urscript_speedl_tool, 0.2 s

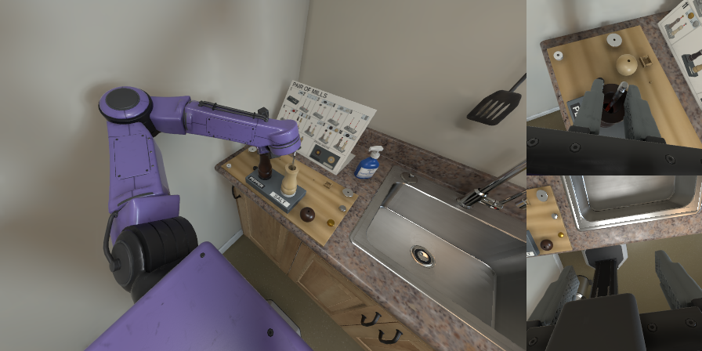R 480 116 171, 0 100 1, 76 0 -66, 94. L 7 408 499, -20 71 68, 96 -1 29, 28. Base. Head 41 49. Camera 604, 0 75 66, 100 0 0

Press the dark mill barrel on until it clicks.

speedl(in_tool([0.002, 0.000, 0.001, 0.00, 0.00, 0.00]), a=5) # right
rq_move(0) # right
speedl(in_tool([0.020, 0.001, -0.037, 0.00, 0.00, 0.00]), a=5) # left
rq_move(179) # left
set_base([0.000, 0.000, 0.00])
set_head([0.00, 0.00])
